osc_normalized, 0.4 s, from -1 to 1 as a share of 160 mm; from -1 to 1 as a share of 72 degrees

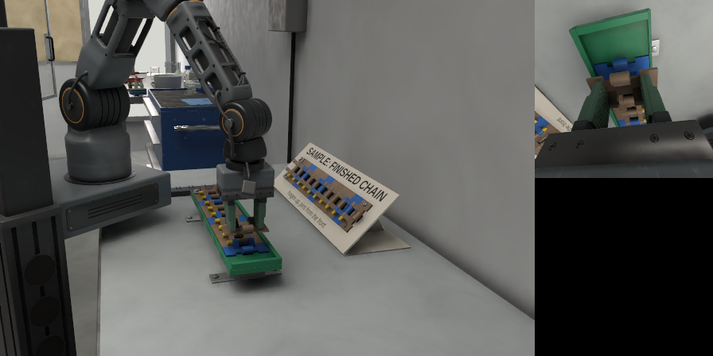R 85 -417 114, 1 0 -100, -82 57 0, 42. Base. Camera -567 -982 459, 75 59 -29, 62 -78 2

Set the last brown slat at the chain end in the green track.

[-0.031, -0.038, -0.020, 0.002, 0.001, 0.005, 0.32, 0.000, 0.000, 0.000]
